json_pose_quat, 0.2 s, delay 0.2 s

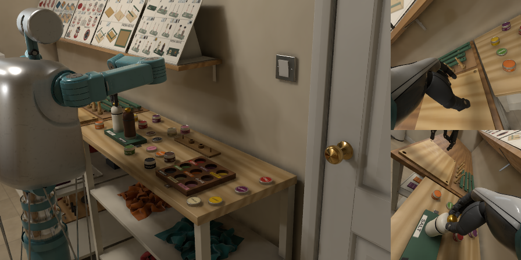R 481 73 157, 0 -1 -100, 52 86 0, 18, tips 15 24 124, 23 55 125, 7 58 125. L 428 400 174, 1 -10 -100, -99 -10 0, 43, tips 15 -7 125, 15 -86 125, 6 -44 74. Base. Camera -679 -1354 656, 73 60 -34, 63 -78 -4
{"right": {"position": [0.481, 0.073, 0.157], "rotation": [0.001, 0.268, 0.963, -0.002], "gripper": 0.018, "thumb": [0.015, 0.024, 0.124], "index": [0.023, 0.055, 0.125], "middle": [0.007, 0.058, 0.125]}, "left": {"position": [0.428, 0.400, 0.174], "rotation": [0.032, 0.741, -0.670, 0.037], "gripper": 0.043, "thumb": [0.015, -0.007, 0.125], "index": [0.015, -0.086, 0.125], "middle": [0.006, -0.044, 0.074]}, "base": [0.000, 0.000, 0.000]}

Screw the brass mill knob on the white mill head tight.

{"right": {"rotation": [0.001, 0.475, 0.880, -0.003], "gripper": 0.002, "thumb": [0.017, 0.044, 0.119], "index": [0.022, 0.045, 0.122], "middle": [0.006, 0.047, 0.121]}, "left": {"middle": [0.006, -0.044, 0.075]}}
